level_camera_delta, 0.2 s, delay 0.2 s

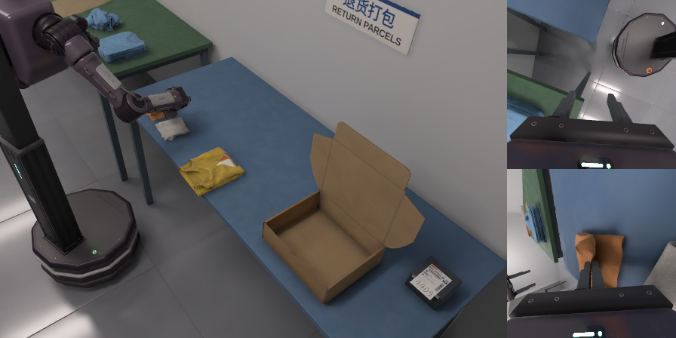R -394 1210 1631, -45 61 65, 40 79 -46, 2. L -741 1100 1825, 8 100 3, -60 7 -80, 60. Base. Camera 2042, 2 70 71, 100 -4 0

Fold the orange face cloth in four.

R498500501500500500498 L500500500500500500500 B500500500
